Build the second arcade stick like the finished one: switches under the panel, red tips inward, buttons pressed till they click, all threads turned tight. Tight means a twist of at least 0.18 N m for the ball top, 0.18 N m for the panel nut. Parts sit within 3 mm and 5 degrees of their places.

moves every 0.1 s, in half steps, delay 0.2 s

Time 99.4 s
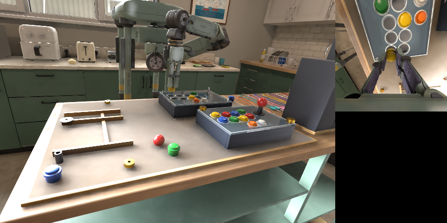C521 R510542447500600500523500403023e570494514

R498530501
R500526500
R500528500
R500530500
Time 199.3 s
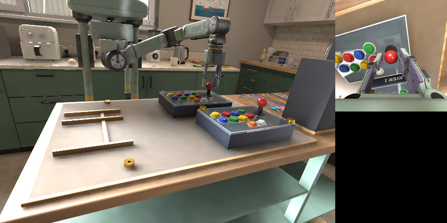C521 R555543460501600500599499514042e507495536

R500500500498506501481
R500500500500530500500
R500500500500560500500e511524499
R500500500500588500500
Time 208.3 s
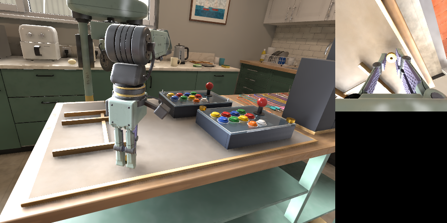C521 R485562342499600500480499402023e492504432

R574476585501454502500
R575478587503452501500e555490584
R578480588503450501500e550498580
R578482588503450501500e546502584
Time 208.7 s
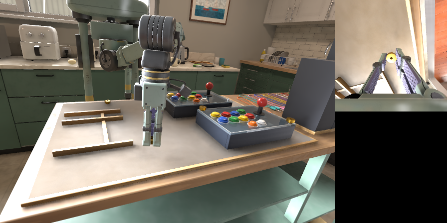C521 R499556357500600499510499400023e502498446

R577478590503448501500e540502585
R578478588501450502500e530494584
R578480589503450501500e519484585
R578478589502450499500e520498578
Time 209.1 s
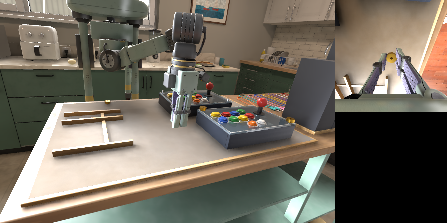C521 R516552377499600499547500412023e513498465

R578478589502450499500e519510576
R578482589501448502500
R578488589501448502500
R578494589502450499500
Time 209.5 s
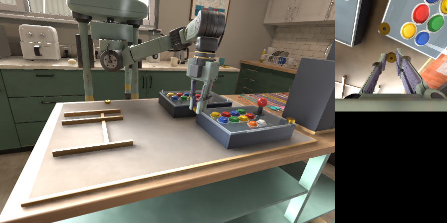C521 R535547399499600499580500440023e518497487

R578498589502450499500
R578500589502450499500
R578500589502450499500
R578502589500450500500
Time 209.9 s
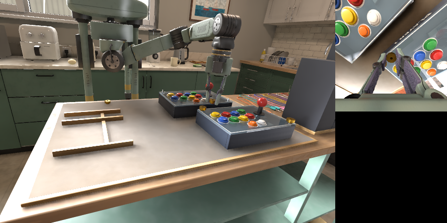C521 R550546416499600500595501470023e517495498

R578500588500450500500
R570500582502454499500
R558500569502462499500
R537500543502474499500
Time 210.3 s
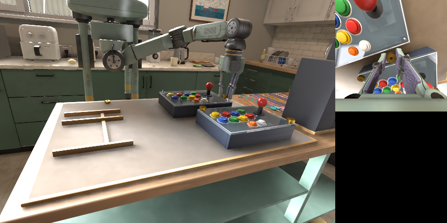C521 R567546436499600499600501508023e516495509

R517500518
hold
R499500498
hold
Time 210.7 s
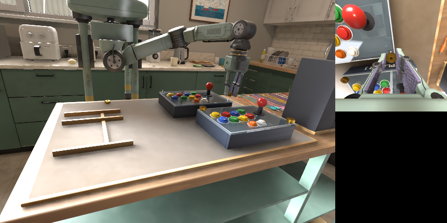C521 R574546444499600500597501523023e516495512

hold
R499508498
R498514496497500499500
R499516498
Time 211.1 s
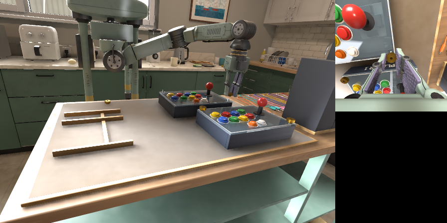C521 R574547444500600500597500523023e516495512

R500510500500500500500
R500506500
hold
hold
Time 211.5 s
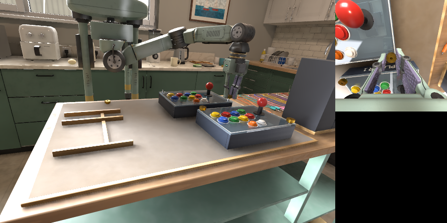C521 R574549444500600500597500523023e516496513

R501504497
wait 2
R503504501
hold
R500504504
